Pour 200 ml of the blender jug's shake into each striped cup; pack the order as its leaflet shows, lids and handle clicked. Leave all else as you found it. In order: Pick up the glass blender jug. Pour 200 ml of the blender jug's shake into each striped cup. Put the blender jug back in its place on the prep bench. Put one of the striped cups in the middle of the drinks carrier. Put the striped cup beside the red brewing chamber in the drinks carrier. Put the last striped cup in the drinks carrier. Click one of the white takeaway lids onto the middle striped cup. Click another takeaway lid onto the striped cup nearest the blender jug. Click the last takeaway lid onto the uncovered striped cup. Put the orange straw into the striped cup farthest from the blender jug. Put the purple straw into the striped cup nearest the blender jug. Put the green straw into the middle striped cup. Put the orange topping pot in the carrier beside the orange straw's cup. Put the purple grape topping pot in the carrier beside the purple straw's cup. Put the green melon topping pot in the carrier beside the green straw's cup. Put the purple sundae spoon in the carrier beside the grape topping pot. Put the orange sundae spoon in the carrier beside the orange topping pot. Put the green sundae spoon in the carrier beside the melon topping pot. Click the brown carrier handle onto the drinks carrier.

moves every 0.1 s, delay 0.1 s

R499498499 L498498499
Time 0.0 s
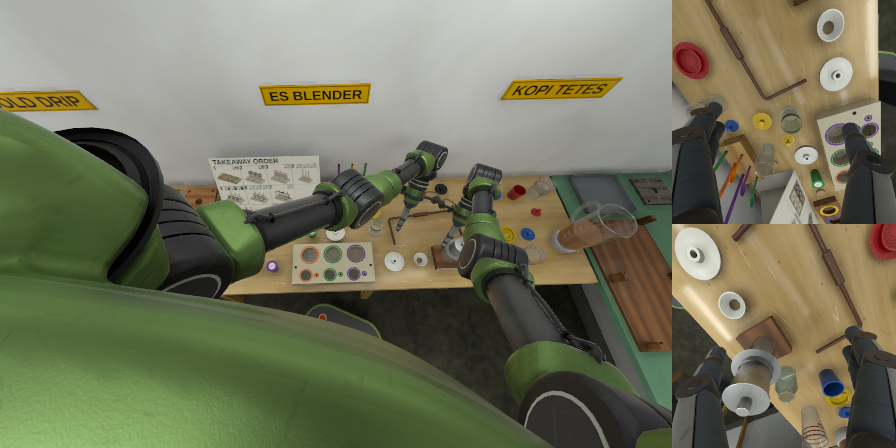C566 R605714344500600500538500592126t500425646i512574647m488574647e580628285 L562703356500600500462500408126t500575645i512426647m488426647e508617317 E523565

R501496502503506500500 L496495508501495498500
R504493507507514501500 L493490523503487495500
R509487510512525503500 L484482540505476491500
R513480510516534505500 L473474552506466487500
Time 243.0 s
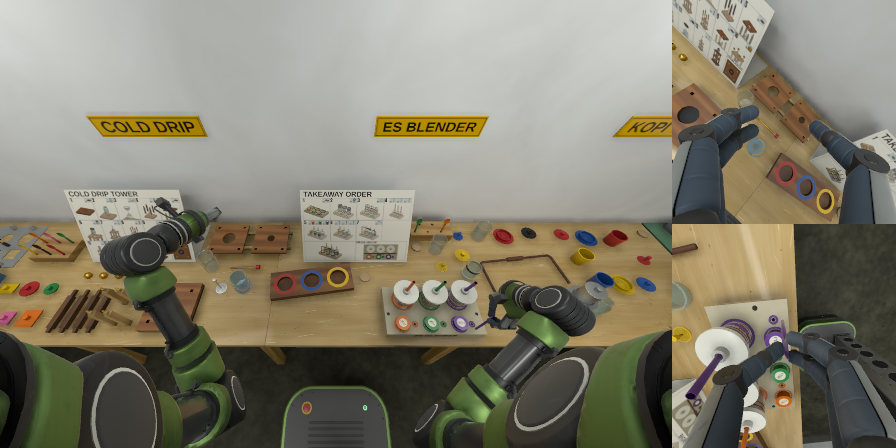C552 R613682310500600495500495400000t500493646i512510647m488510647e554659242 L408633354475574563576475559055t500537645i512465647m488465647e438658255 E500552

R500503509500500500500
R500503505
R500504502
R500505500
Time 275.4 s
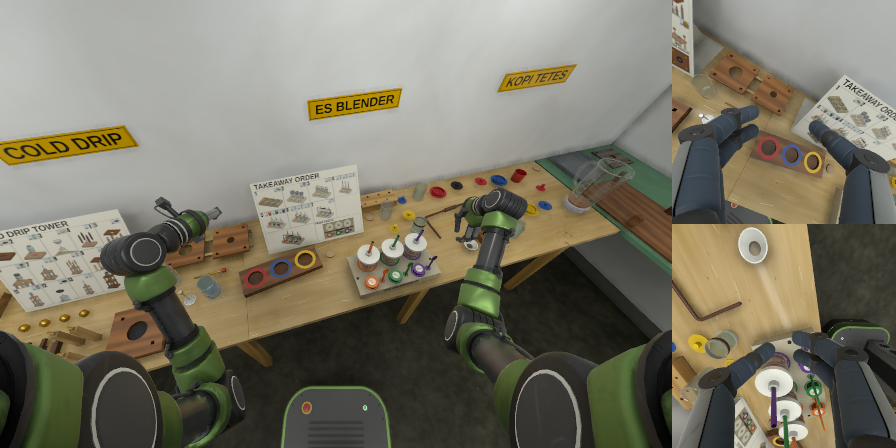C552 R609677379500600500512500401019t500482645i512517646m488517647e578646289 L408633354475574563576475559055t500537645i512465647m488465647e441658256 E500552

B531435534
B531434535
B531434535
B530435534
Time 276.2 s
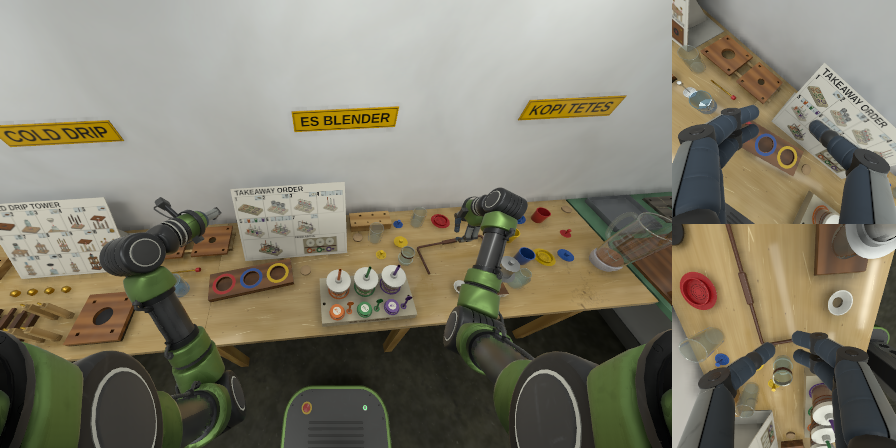C552 R608677379500600500512500401019t500482645i512517646m488517647e577646288 L408633354475574563576475559055t500537645i512465647m488465647e439658255 E500552

B519458522
B516465519
B512473514
B508482509
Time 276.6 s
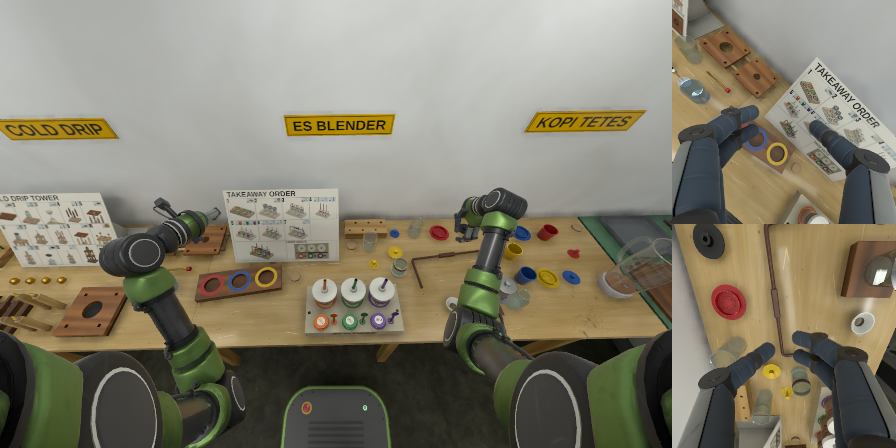C552 R608677379500600500512500401019t500482645i512517646m488517647e575646286 L408633354475574563576475559055t500537645i512465647m488465647e438658255 E500552

B504491505
hold
hold
hold
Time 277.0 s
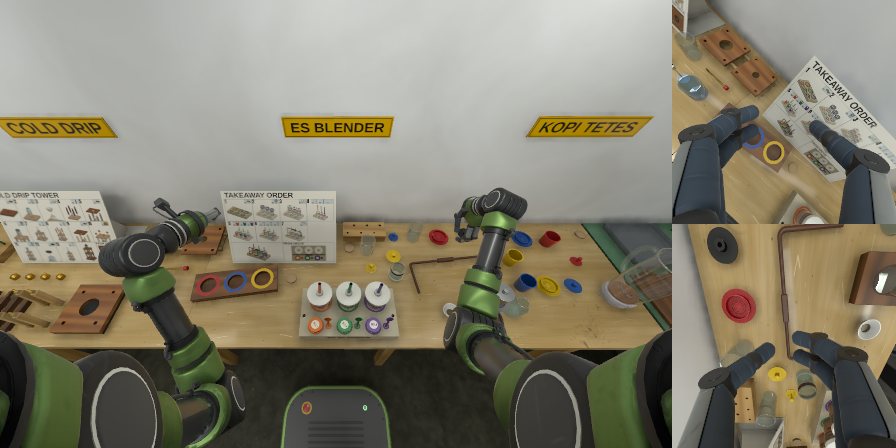C552 R608677378500600500512500401019t500482645i512517646m488517647e574646286 L408633354475574563576475559055t500537645i512465647m488465647e437658254 E500552

hold
hold
hold
hold
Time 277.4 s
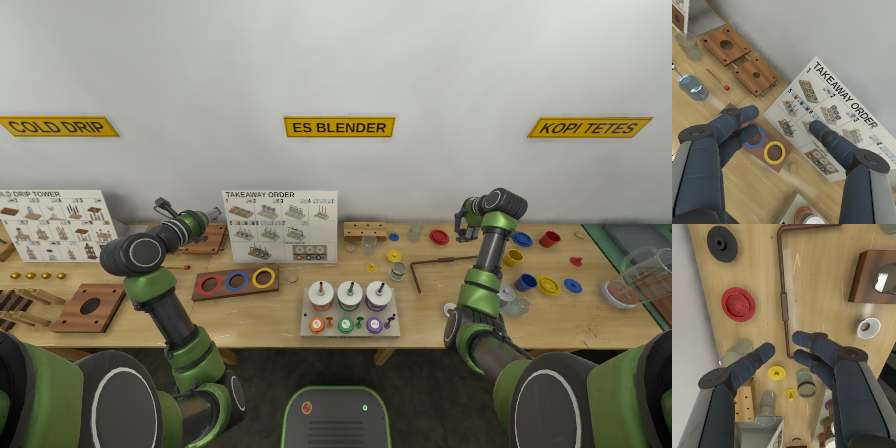C552 R608677379500600500512500401019t500482645i512517646m488517647e575646286 L408633354475574563576475559055t500537645i512465647m488465647e438658255 E500552

hold
hold
hold
hold
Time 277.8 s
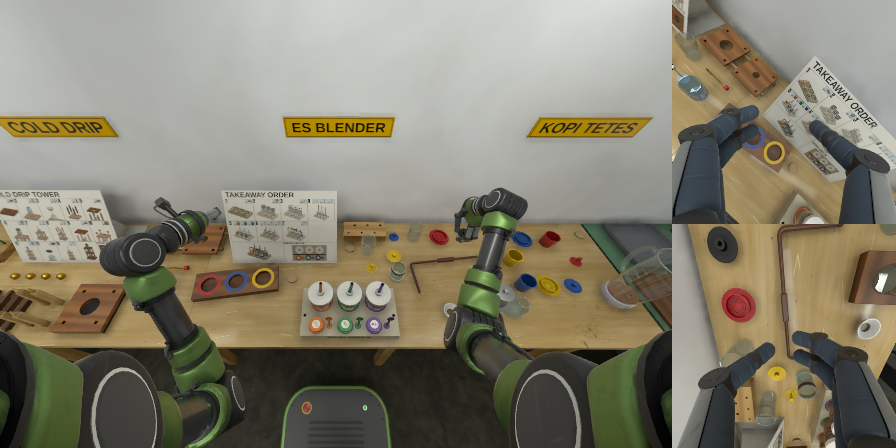C552 R608677379500600500512500401019t500482645i512517646m488517647e575646286 L408633354475574563576475559055t500537645i512465647m488465647e438658255 E500552

R499519499t500498500i500502500m500502500
R499539499t500490500i500510500m500510500
R498561498t500489500i500512500m500512500
R498568498t500491500
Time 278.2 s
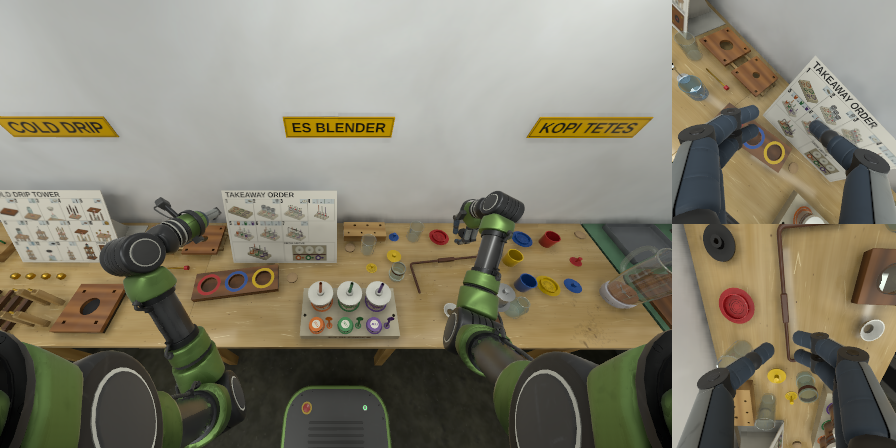C552 R608685379500600500512500401028t500477645i512522647m488522647e574647284 L408633354475574563576475559055t500537645i512465647m488465647e438658255 E500552

R497563497i500505500m500505500
R498548498
R499528499
hold
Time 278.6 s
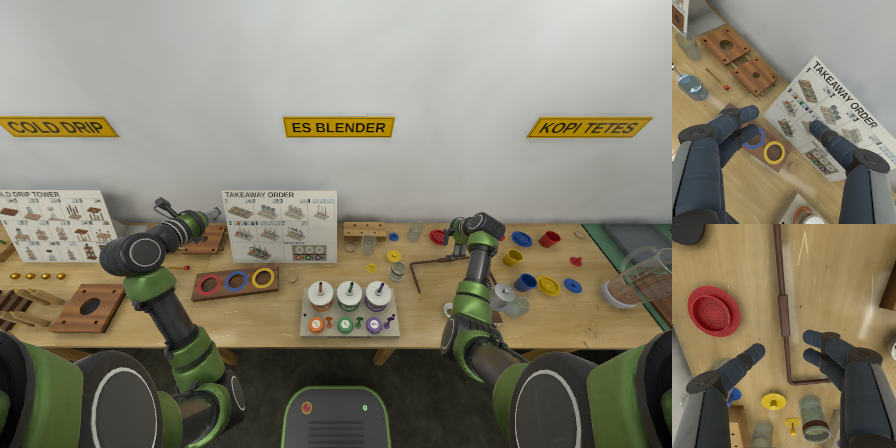C552 R608705378500600500513500401042t500470645i512529647m488529647e573648282 L408633354475574563576475559055t500537645i512465647m488465647e438658255 E500552

hold
R499499499500500500500
hold
hold
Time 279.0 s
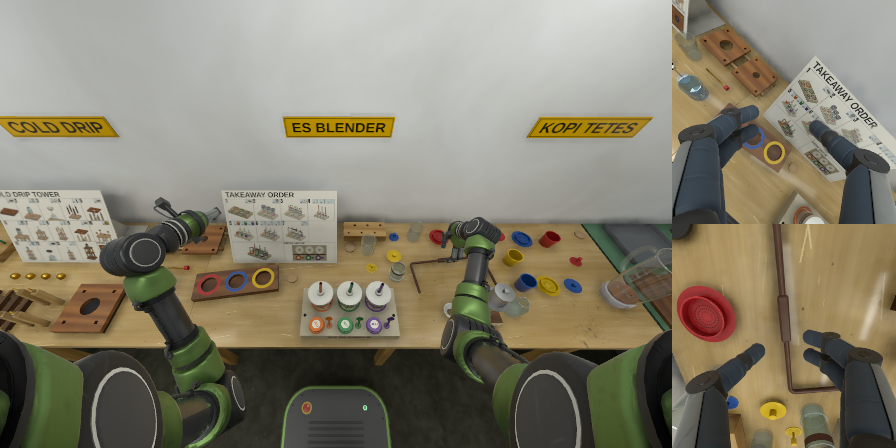C552 R608707378500600500512500401042t500470645i512529647m488529647e573648282 L408633354475574563576475559055t500537645i512465647m488465647e438658255 E500552

R500499499
hold
hold
R501507498500501500500t500505500i500495500m500495500
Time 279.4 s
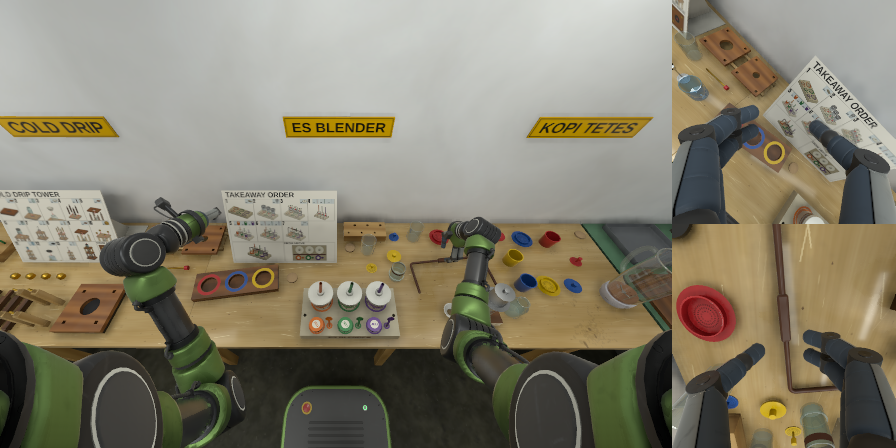C552 R608707378500600500512500401042t500470645i512529647m488529647e573648282 L408633354475574563576475559055t500537645i512465647m488465647e438658255 E500552

R501515498
R502523498t500505500i500495500m500495500
R501526499t500505500i500495500m500495500
R501524499t500505500i500495500m500495500
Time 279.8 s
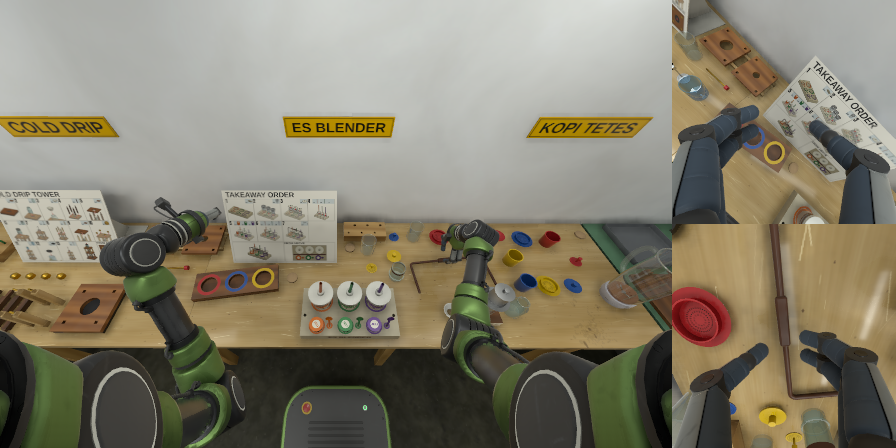C552 R608712378500600500512500401032t500475645i512524647m488524647e574648283 L408633354475574563576475559055t500537645i512465647m488465647e438658255 E500552

R500521499t500505500i500495500m500495500
R500515499t500505500i500495500m500495500
R500510499t500505500i500495500m500495500
Rt500505500i500495500m500495500
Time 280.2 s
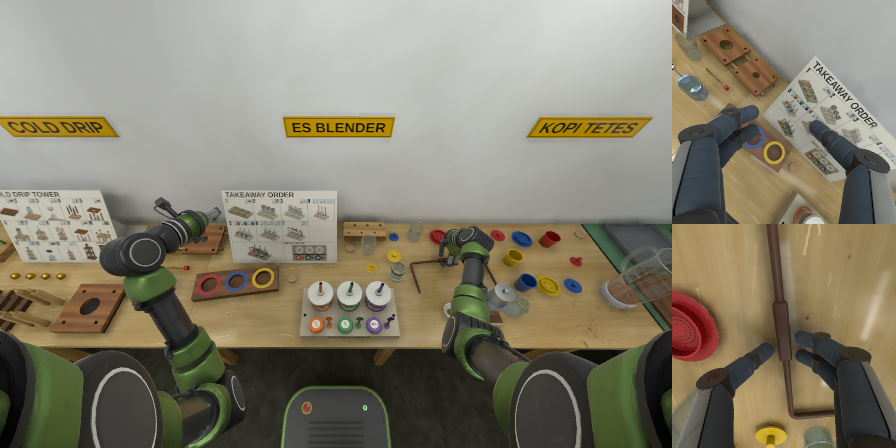C552 R608720378500600500512500401020t500481645i512518647m488518647e574647284 L408633354475574563576475559055t500537645i512465647m488465647e438658255 E500552

Rt500505500i500495500m500495500
Rt500505500i500495500m500495500
Rt500499500i500499500m500497500
Rt500506497i500496498m500495498
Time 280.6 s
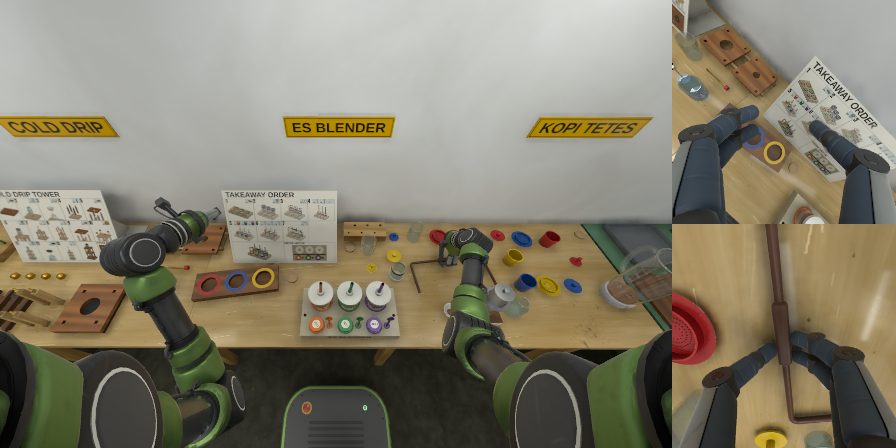C552 R608720378500600500512500401013t500484646i512515647m488515647e574647284 L408633354475574563576475559055t500537645i512465647m488465647e438658255 E500552

Rt500512495i500491496m500491496
Rt500517493i500488495m500488495
hold
Rm500488495
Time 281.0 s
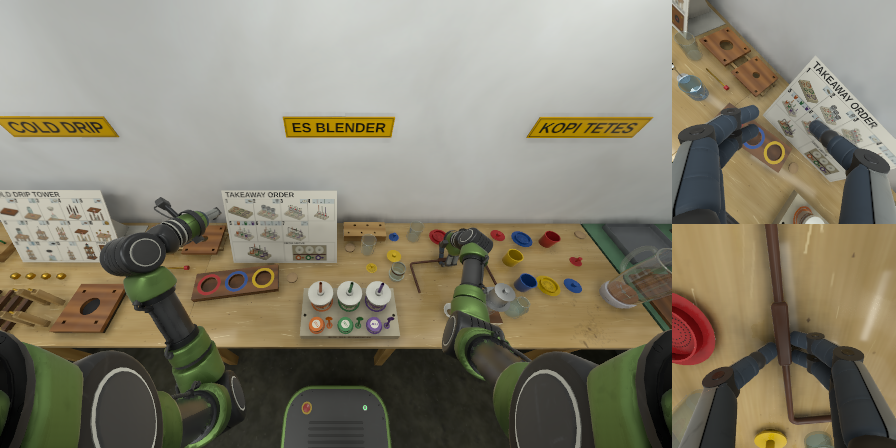C552 R608720378500600500512500401011t500486645i512514646m488514646e574647284 L408633354475574563576475559055t500537645i512465647m488465647e438658255 E500552

R499497499i500488495
R499481499
R499463499498499498500
R498452497494496492500
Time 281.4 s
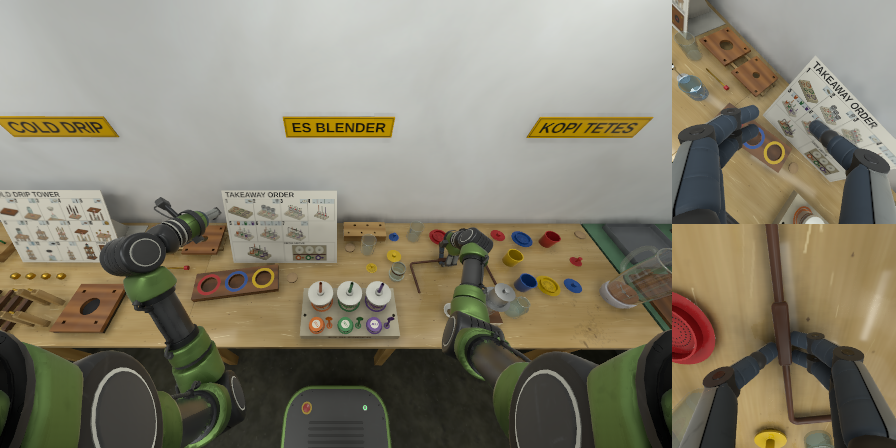C552 R608718378500600500512500401011t500486645i512514646m488514646e573648283 L408633354475574563576475559055t500537645i512465647m488465647e438658255 E500552

R496452493488494485500
R496460490484492480500
R496468490482492477500
R496475489482491476500
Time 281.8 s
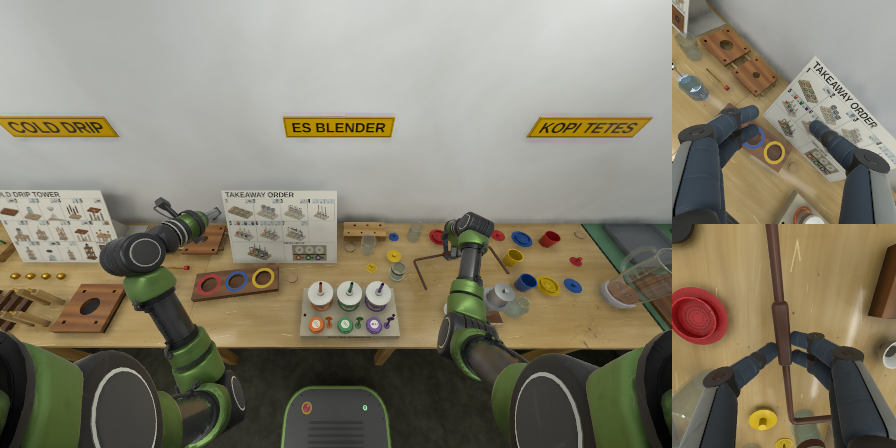C552 R608704376514598490517487402011t500486645i512514646m488514646e571648284 L408633354475574563576475559055t500537645i512465647m488465647e438658255 E500552

R496479489482490476500
R495479487481489477500
R495478485481488478500
R494477484480486479500
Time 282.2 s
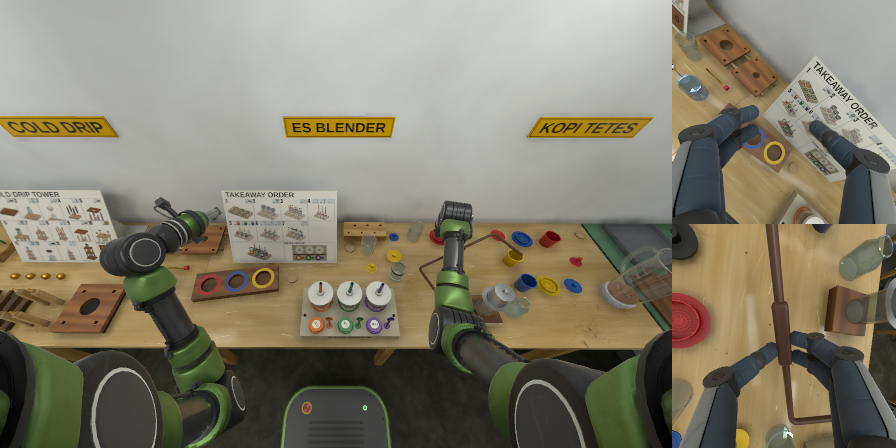C552 R607695371546584471521458412011t500486645i512514646m488514646e565647288 L408633354475574563576475559055t500537645i512465647m488465647e438658255 E500552

R494477482480485480500
R493476481480484480500
R493475480481484481500
R493474479481483482500
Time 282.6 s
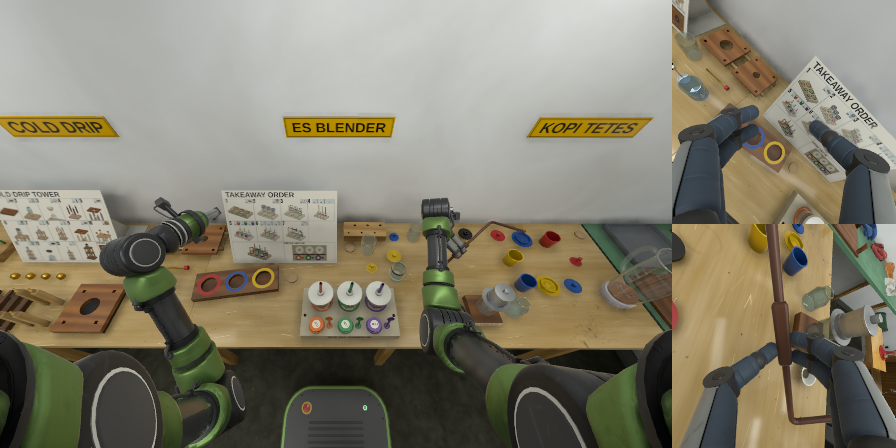C552 R606686365570562465522434428011t500486645i512514646m488514646e559648286 L408633354475574563576475559055t500537645i512465647m488465647e438658255 E500552

R493473478481483483500
R492472477480482483500
R491471477481481483500
R491470477481481483500
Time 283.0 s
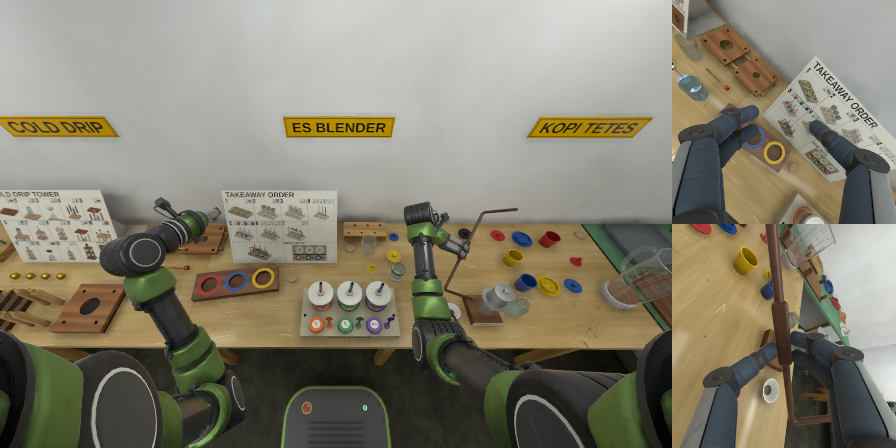C552 R603676358588538470520416450011t500486645i512514646m488514646e555652279 L408633354475574563576475559055t500537645i512465647m488465647e438658255 E500552

R490470477482481483500
R490470477482482482500
R489470477482482482500
R488470478482483481500
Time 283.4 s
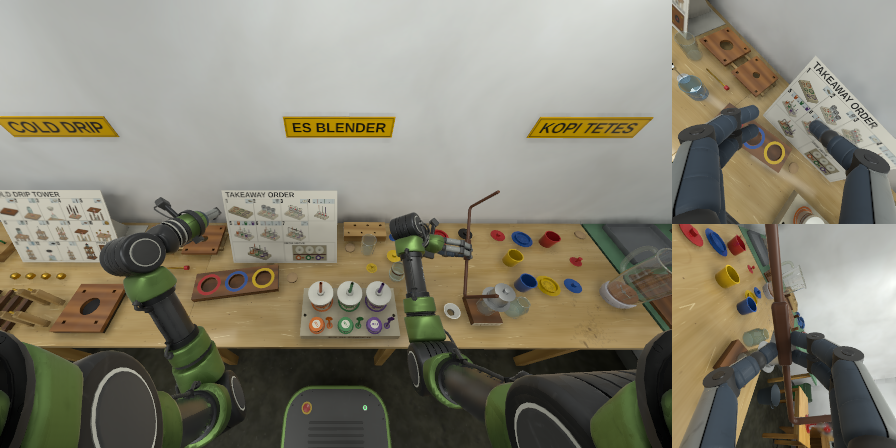C552 R600666351598514487510404473011t500486645i512514646m488514646e553656267 L408633354475574563576475559055t500537645i512465647m488465647e438658255 E500552

R487471479481483480500
R486472479482484480500
R486474479482485479500
R486476480482487478500
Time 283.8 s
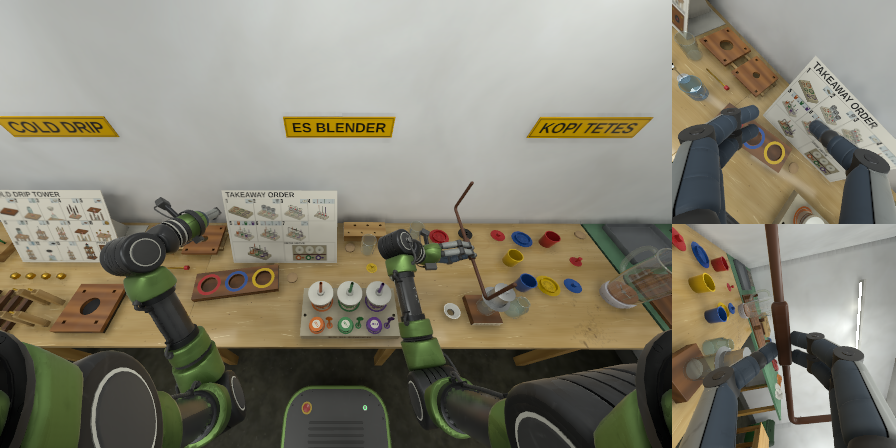C552 R596655345599490507491401495011t500486645i512514646m488514646e553658254 L408633354475574563576475559055t500537645i512465647m488465647e438658255 E500552

R485478480481488477500
R484479481481489477500
R483481481481490477500
R483483481481492477500
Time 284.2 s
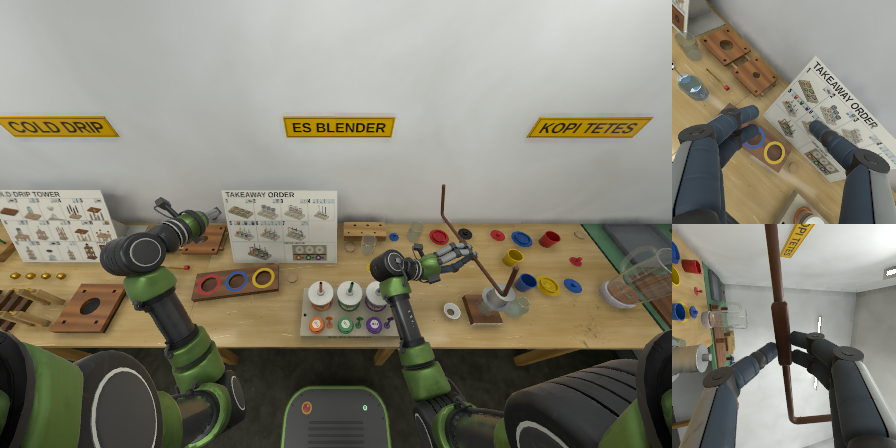C552 R590647339591468526464408514011t500486645i512514646m488514646e555659242 L408633354475574563576475559055t500537645i512465647m488465647e438658255 E500552

R483486481480493477500
R483488481480494477500
R483490483481495478500
R488493488487497484500
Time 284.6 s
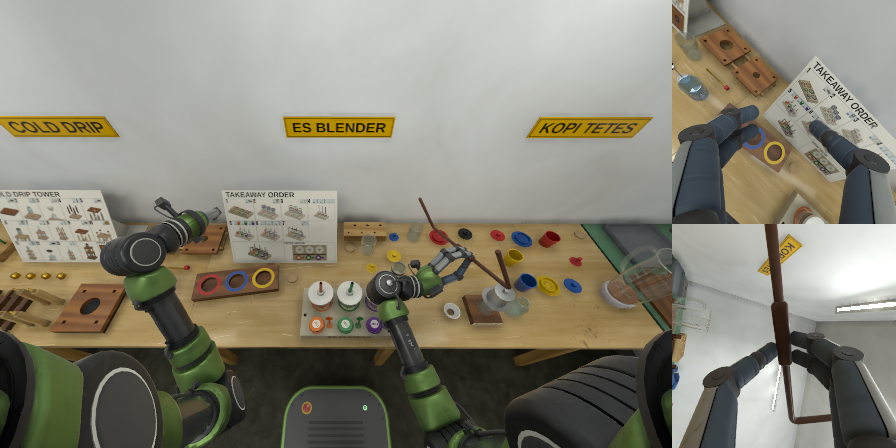C552 R584642333577454543439426530011t500486645i512514646m488514646e559658232 L408633354475574563576475559055t500537645i512465647m488465647e438658255 E500552

R494496493494498491500
hold
hold
hold
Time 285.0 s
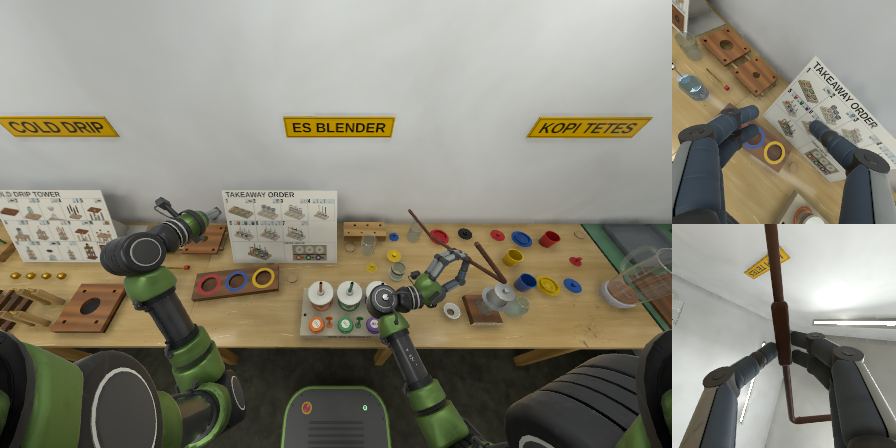C552 R581640331571449549431436534011t500486645i512514646m488514646e561658229 L408633354475574563576475559055t500537645i512465647m488465647e438658255 E500552

hold
hold
hold
R501500499
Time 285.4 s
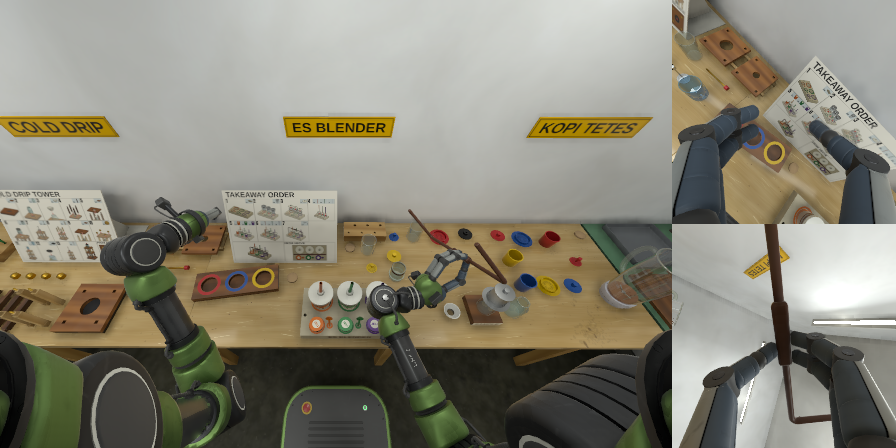C552 R581640331571449549431436534011t500486645i512514646m488514646e560658229 L408633354475574563576475559055t500537645i512465647m488465647e438658255 E500552

hold
hold
R494497493493499492500
R488495487486498484500
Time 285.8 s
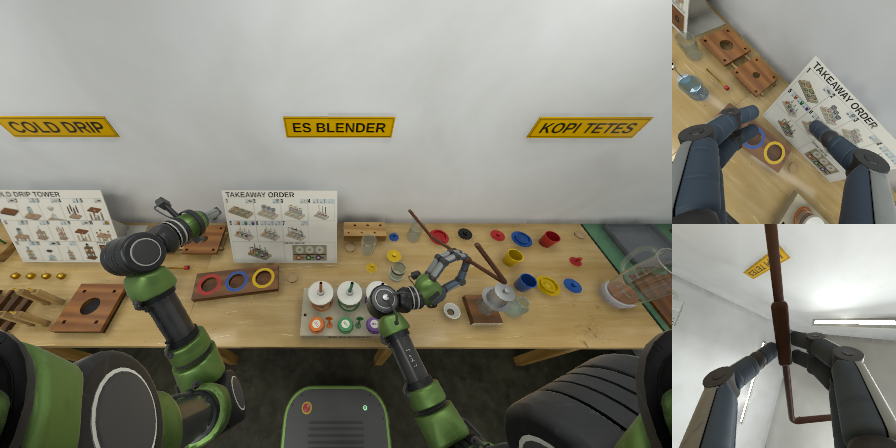C552 R581640331571449549431436534011t500486645i512514646m488514646e561658229 L408633354475574563576475559055t500537645i512465647m488465647e438658255 E500552

R483495483481497478500
R482495482480497476500
R481496483480497476500
R481497484481497476500
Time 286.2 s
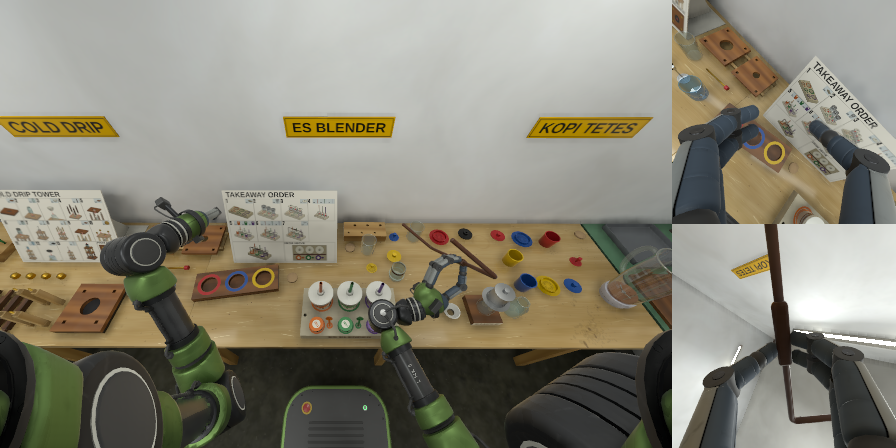C552 R575639326556446563417464542011t500486645i512514646m488514646e566655220 L408633354475574563576475559055t500537645i512465647m488465647e438658255 E500552

R480498485481498475500
R480499485481498475500
R479500485482498474500
R478500486482497474500
